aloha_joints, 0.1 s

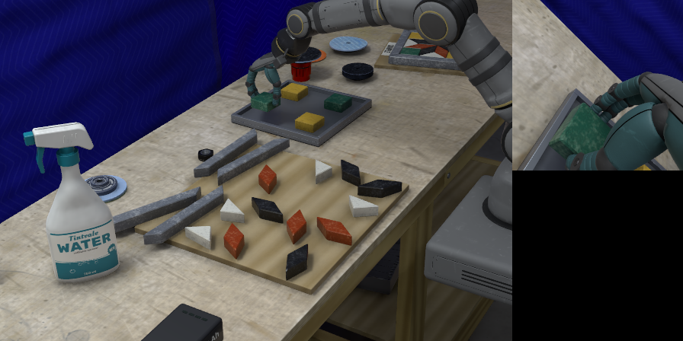R joints -12 34 -21 78 15 34 -5, 637 -18 70, -1 0 -100, 99 -12 -1, 41, tips 13 11 104, 20 65 105, 5 65 105. Torso joints 511. Base. Camera -266 1331 802, 50 -72 -49, -83 -55 -4
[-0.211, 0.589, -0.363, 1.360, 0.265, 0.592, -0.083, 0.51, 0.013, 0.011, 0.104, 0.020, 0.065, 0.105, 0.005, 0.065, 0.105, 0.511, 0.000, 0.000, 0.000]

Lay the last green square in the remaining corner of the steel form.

[-0.067, 0.679, -0.275, 1.232, 0.332, 0.616, -0.243, 0.33, 0.014, 0.029, 0.102, 0.019, 0.056, 0.104, 0.005, 0.056, 0.103, 0.511, 0.000, 0.000, 0.000]
